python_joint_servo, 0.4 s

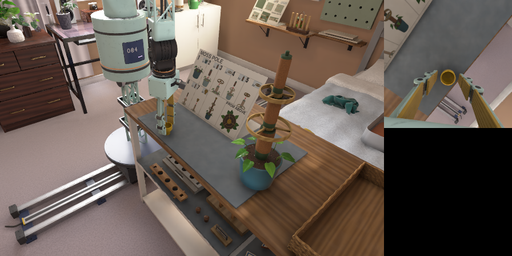R joints 12 58 123 1 0 137, 629 -126 60, -1 0 -100, 50 -86 0, 73. Torso joints 317. Camera 1377 -596 698, -62 51 -60, 62 78 2
arm.servo_j([0.207, 1.016, 2.140, 0.014, -0.008, 2.394])
arm.gripper.move(0.073)
torso.move(0.317)

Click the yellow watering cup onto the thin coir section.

arm.servo_j([0.207, 1.016, 2.142, 0.015, -0.011, 2.393])
arm.gripper.move(0.035)
